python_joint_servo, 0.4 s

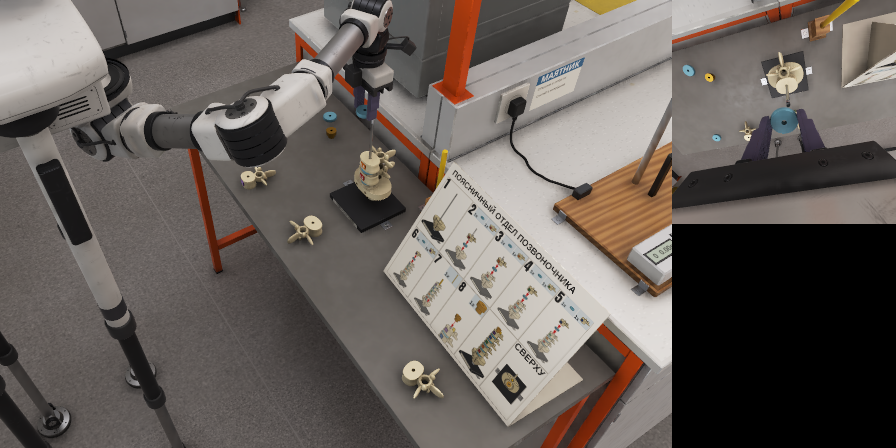R joints 67 110 -85 95 -69 93 30, 731 -148 294, -1 1 -100, -1 -100 -1, 36. Torso joints 624. Base. Camera 80 -1032 1171, 36 55 -75, 84 -54 1
arm.servo_j([1.173, 1.919, -1.488, 1.665, -1.206, 1.617, 0.524])
arm.gripper.move(0.036)
torso.move(0.624)
base.move(0.000, 0.000, 0.000)

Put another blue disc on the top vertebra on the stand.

arm.servo_j([1.150, 1.898, -1.520, 1.624, -1.240, 1.600, 0.496])
arm.gripper.move(0.035)
